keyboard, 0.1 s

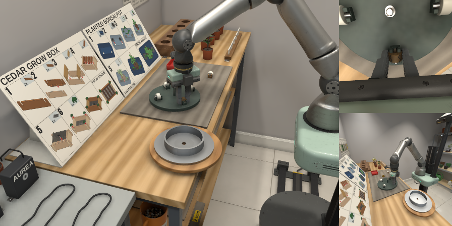R 41 594 1030, 0 100 0, 90 0 44, 23. Base. Camera 636, -1 53 84, 100 2 0

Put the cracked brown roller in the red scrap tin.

> r3 x5
